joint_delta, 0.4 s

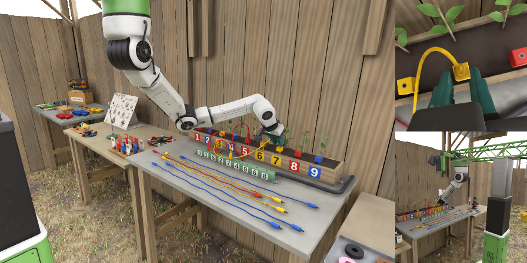R joints -13 40 53 81 -9 -74 -37, 943 -234 135, 61 -5 -79, -8 -100 0, 24. Torso joints 572. Base. Camera -93 -712 538, 68 67 -30, 70 -72 -2

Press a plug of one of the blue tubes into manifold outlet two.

R444454527690519361500500 B500500500
